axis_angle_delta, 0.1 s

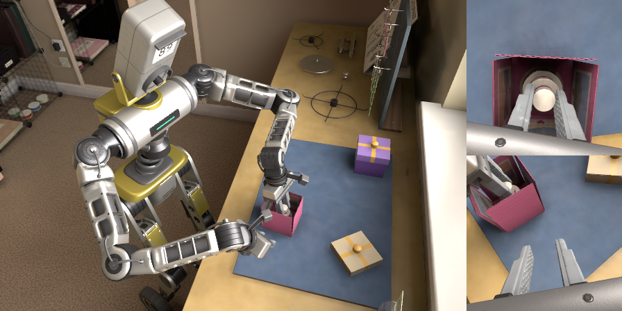R 501 -30 124, 7 64 -76, 99 -11 0, 30. L 462 124 78, 23 2 -97, 6 -100 0, 26. Base. Camera 854 -546 1073, -47 54 -70, 78 63 -5

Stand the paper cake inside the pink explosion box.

right position: 0.0 0.0 0.0
left position: -0.1 -0.1 -0.2; gripper: 2.3
base: 0.0 0.0 0.0
